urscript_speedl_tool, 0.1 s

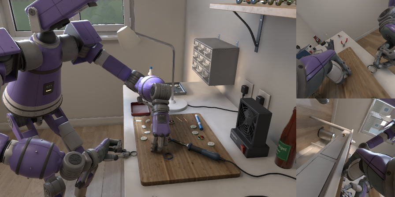R -85 545 737, 94 25 21, -20 -7 98, 0, tips 16 43 123, 20 52 124, 6 44 72, -10 40 64. L 23 527 735, -10 99 -7, -11 6 99, 0, tips 15 -49 115, 26 -47 125, 4 -45 122, -10 -42 60. Camera 1316, 0 40 92, 100 1 0

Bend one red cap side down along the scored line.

speedl(in_tool([0.005, 0.000, 0.021, 0.00, 0.00, 0.00]), a=5) # right
rq_move(255) # right
set_thumb([0.000, 0.000, 0.000]) # right
set_index([0.000, 0.000, 0.000]) # right
set_middle([0.000, 0.000, 0.000]) # right
set_ring([0.000, 0.000, 0.000]) # right
speedl(in_tool([-0.001, 0.000, 0.000, 0.00, 0.00, 0.00]), a=5) # left
rq_move(255) # left
set_thumb([0.000, 0.000, 0.000]) # left
set_index([0.000, 0.000, 0.000]) # left
set_middle([0.000, 0.000, 0.000]) # left
set_ring([0.000, 0.000, 0.000]) # left
